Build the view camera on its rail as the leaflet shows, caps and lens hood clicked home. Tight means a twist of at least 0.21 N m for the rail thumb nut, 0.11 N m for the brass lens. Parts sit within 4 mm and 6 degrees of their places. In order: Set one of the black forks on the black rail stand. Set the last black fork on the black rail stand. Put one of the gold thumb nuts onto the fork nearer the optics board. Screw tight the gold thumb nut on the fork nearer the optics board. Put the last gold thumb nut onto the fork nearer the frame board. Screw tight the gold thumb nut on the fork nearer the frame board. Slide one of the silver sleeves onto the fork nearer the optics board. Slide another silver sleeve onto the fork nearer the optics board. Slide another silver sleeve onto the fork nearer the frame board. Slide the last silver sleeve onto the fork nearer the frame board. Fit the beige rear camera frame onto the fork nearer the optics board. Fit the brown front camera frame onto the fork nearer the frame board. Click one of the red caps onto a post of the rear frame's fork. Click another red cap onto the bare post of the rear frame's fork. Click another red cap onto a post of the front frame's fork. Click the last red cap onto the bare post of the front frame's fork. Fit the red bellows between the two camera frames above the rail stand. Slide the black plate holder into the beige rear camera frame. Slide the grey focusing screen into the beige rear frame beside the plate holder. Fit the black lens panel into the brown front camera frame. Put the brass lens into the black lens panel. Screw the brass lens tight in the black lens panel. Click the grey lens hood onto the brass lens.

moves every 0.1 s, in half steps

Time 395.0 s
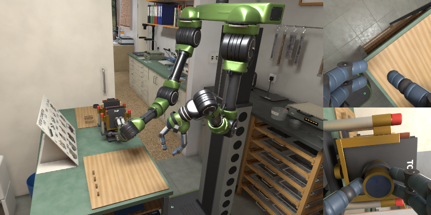C522 R443649551461498592501400498030t500476645i512523646m488523646e514609567 L512623447476597490407481532025t500522645i512479647m488479647e583623504

R498498521502496501500
R498498521
R497498518
R497498514
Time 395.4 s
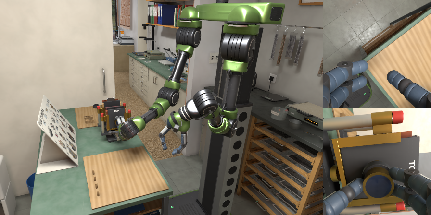C522 R443649553459498591501400498030t500476645i512523646m488523646e515611570 L512623447476597490407481532025t500522645i512479647m488479647e583623504

hold
hold
hold
hold
R500498504494500515500
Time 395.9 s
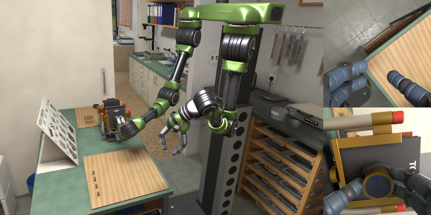C522 R442649554459498591501400498030t500476645i512523646m488523646e515611570 L512623447476597490407481532025t500522645i512479647m488479647e583623504

R500498504486500535500
R500498504474500565500
R500498504461500590500
R500500504454498609500
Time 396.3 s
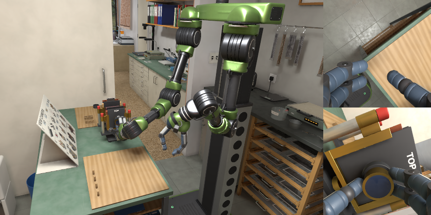C522 R442649554461497592532406510030t500476645i512523646m488523646e518614573 L512623446476597490407481532025t500522645i512479647m488479647e583623504

R500500504452498612500
R500500504459496596500
R498500504470496570500
R498500504483496541500
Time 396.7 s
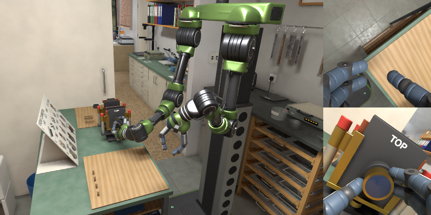C522 R442649554462497592576442530030t500476645i512523646m488523645e523616577 L513623447476597490407481532025t500522645i512479647m488479647e583623504

R498500504492498520500
hold
hold
hold
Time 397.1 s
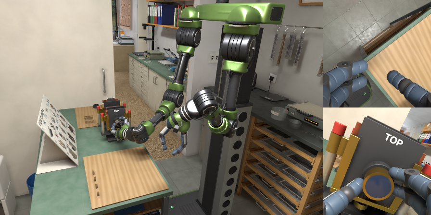C522 R442649554461497592581450532031t500475645i512524646m488524646e523616577 L512623447476597490407481532025t500522645i512479647m488479647e583623504

Rt500509498i500492498m500493499
Rt500503499i500497499m500498499
Rt500499500i500501500m500501500
Rt500498500i500502500m500502500
Rt500497500i500503500m500503500
Rt500497500i500503500m500503500
hold
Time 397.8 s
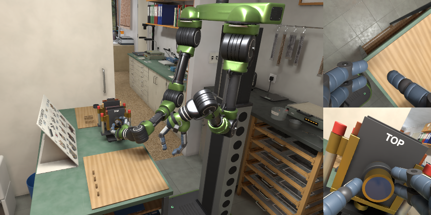C522 R442649554461497592580450532038t500472645i512527646m488527646e523616578 L512623447476597490407481532025t500522645i512479647m488479647e583623503

Rm500501500
R504500502501500498500t500498500i500502500
R506500496503500493500m500501500
R507498488506500485500m500501501
R512498475511502474500m500502501
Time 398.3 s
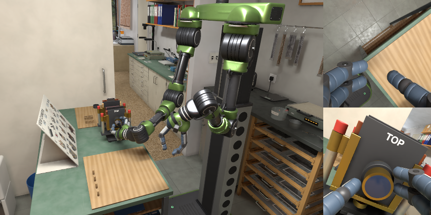C522 R442649553461497592579447531041t500470645i512529646m488528646e523616577 L512623447476597490407481532025t500522645i512479647m488479647e583623504

R516494466509502467500
R520474456499500471500
R520448456483496482500 L500498504
R516412466465494490500 L495500513502500501500
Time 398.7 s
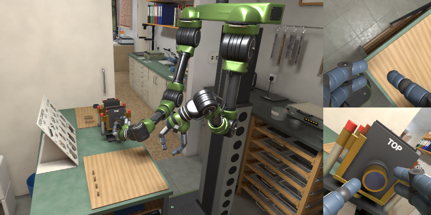C522 R445646546461503592569435531042t500470645i512529646m488529647e522615573 L512623447476597490407481532025t500522645i512479647m488479647e583623504

R512386481450494491500 L488504523504502502500
R509372510437492490500 L472510547509504504500
R505374535432492487500 L456516573517506505500
R506392565428490486500 L437524597527508509500
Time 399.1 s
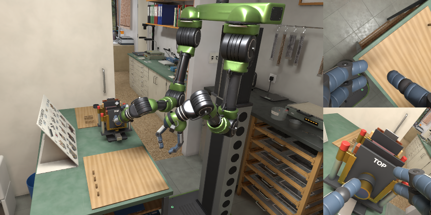C522 R447627545458535584563445555042t500470645i512529646m488529647e526618580 L508625453475597495408478532025t500522645i512479647m488479647e584623505

R506414591426490485500 L424528614537512511500t500503500i500497500m500497500
R508438609424490484500 L416534623545514512500t500511500i500489500m500489500
R508456618425492483500 L413534629551516512500t500516500i500484500m500484500
R511472623428492482500 L413536629558518512500
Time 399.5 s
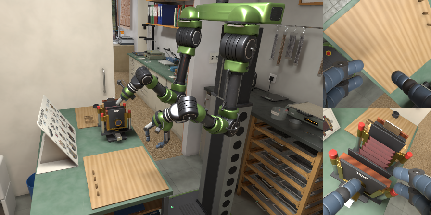C522 R447617559458567561555465576042t500470645i512529646m488529647e529621593 L496629470470594516411467533036t500527645i512474647m488474647e585623506

R510484625428490480500 L414536627562518512500
R512494626430490480500 L416534621563518510500
R510502625435492480500 L421532615561516510500
R511512621440492482500 L422532613560516507500
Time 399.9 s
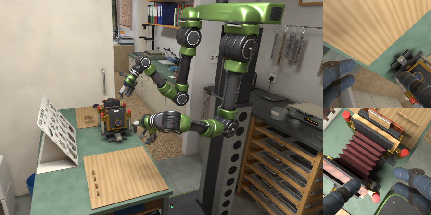C522 R449615582467592520547497588042t500470645i512529646m488529647e535623605 L479636495469579554418450526057t500538645i512463646m488464647e582623504

R511526617448494483500 L419534616561516505500
R510536597458494487500 L414536621563518504500
R506538565471496491500 L411538624561518503500
R504532534483498495500 L410538627559516502500
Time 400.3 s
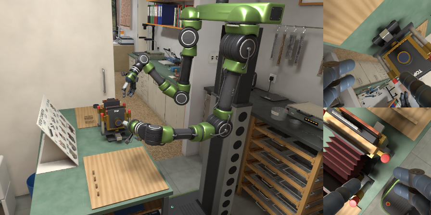C522 R450621598475597494545517588042t500470645i512529646m488529647e539623607 L465641516475554581421441515058t500538645i512463646m488463647e573622500

L410536627554514500500
R503508503 L415534625548512498500
L425528616540508497500
L440520601529506499500
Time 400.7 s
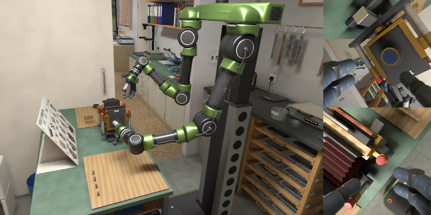C522 R450623599476597490545520587042t500470645i512529646m488529647e540623607 L452646535482530594421438505058t500538645i512463646m488463647e555618499

L457510573518504499500
L475504546
L489500521504500500500
hold
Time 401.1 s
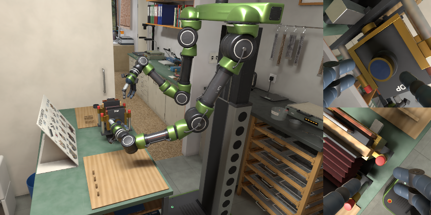C522 R450623600476597491545520587042t500470645i512529646m488529647e541623607 L444649548485520597421439501058t500538645i512463646m488463647e546615501

hold
hold
hold
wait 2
R503498497
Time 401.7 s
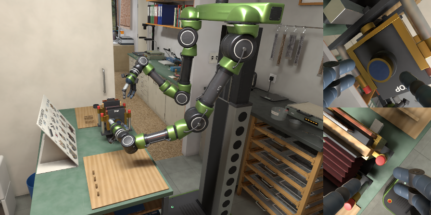C522 R450623600476597491545520587042t500470645i512529646m488529647e541623607 L444648548485520597421439500058t500538645i512463646m488463647e546615501

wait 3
L502498501
hold
hold
L500498506t500499500i500501500m500501500
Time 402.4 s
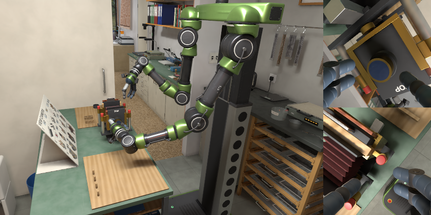C522 R450623599476597491545520587042t500470645i512529646m488529647e541623607 L444648548485520597421439500058t500538645i512463646m488463647e546615501

L496498516t500495500i500504500m500504500
L491498527502500501500t500497500i500503500m500503500
L486500533t500496500i500503500m500503500
L486500533504500502500t500491499i500507499m500507499
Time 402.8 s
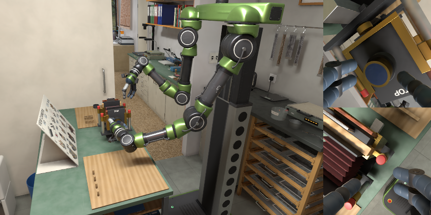C522 R450623599476597491545520587042t500470645i512529646m488529647e541623607 L442648552485519597421439500052t500535645i512466647m488466647e544614502

L489498528t500496500i500504500m500505500
L495498517t500496500i500506500m500505500
Lt500496500m500505500
Lt500496500i500504500m500505500
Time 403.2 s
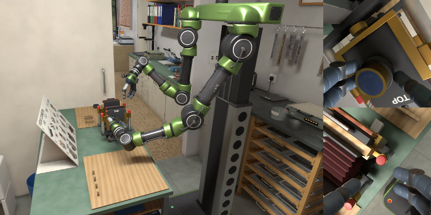C522 R450623599476597491545520587042t500470645i512529646m488529647e541623607 L441648555485518597421438499040t500529645i512472646m488472647e542613503

Lt500501500i500504500m500505500
Lt500498500i500501500m500502500
Lt500493498i500504499m500505498
Lt500487496i500507498m500508497
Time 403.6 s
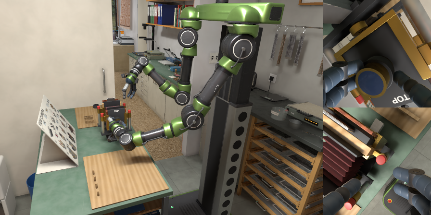C522 R450623599476597491545520587042t500470645i512529646m488529647e541623607 L441648555485518597421438499038t500529645i512474646m488473647e542613503

L503498499498500504500t500487496i500508498m500510497
L504498500492500519500t500487497i500509498
L506496500484500539500m500511497
L508496501470498570500
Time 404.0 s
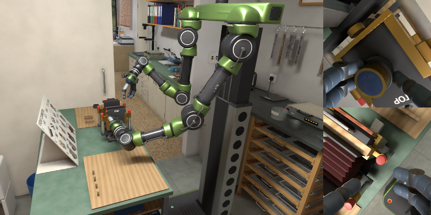C522 R450623599476597491545520587042t500470645i512529646m488529647e541623607 L441648555483520596427431501036t500527644i512475646m488473646e542613504

L510496502458498598500t500490498i500507499m500509498
L512496503451496616500t500491498i500506499m500508498
L511498505448498623500t500490497
L513500505446498627500t500488497i500507498m500509498
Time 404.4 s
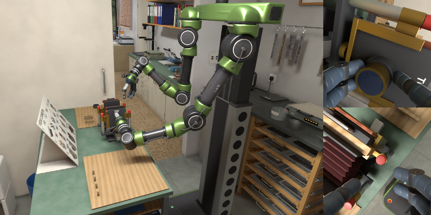C522 R450623599476597491545520587042t500470645i512529646m488529647e541623607 L441648556465529589479405523036t500528645i512475646m488474646e544614504

L513502505446498627500t500487497i500508498m500510498
L511504505446498627500
L511506505446498627500
L509508504444498628500
